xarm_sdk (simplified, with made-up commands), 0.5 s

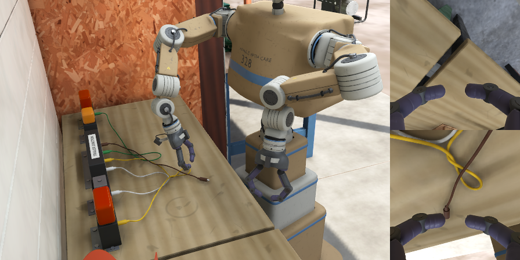R 396 -18 853, -23 26 -94, -76 -65 0, 24, tips 0 -20 130, 0 20 130. L 385 343 917, 28 13 -95, -42 91 0, 24, tips 0 21 130, 0 -20 130. Base. Camera 1016 988 1631, -48 -74 -48, -82 57 -6
right.set_servo_cartesian([395.8, -17.7, 852.8, 179.9, 20.6, -49.1])
right.set_gripper_position(163)
right.move_thumb(0.0, -20.4, 130.2)
right.move_index(0.0, 20.4, 130.2)
left.set_servo_cartesian([385.0, 343.5, 917.2, -179.8, 18.0, -155.1])
left.set_gripper_position(162)
left.move_thumb(0.0, 20.8, 129.7)
left.move_index(0.0, -19.9, 130.4)
base.move(0.0, 0.0, 0.0)

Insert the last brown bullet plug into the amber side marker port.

right.set_servo_cartesian([396.8, -20.5, 852.3, 180.0, 20.7, -49.2])
right.move_index(0.0, 20.4, 130.1)
left.set_servo_cartesian([385.9, 340.7, 917.8, -180.0, 18.0, -155.1])
left.set_gripper_position(161)
left.move_thumb(0.0, 20.1, 129.9)
left.move_index(0.0, -19.8, 130.6)
base.move(-4.2, 12.4, 2.5)
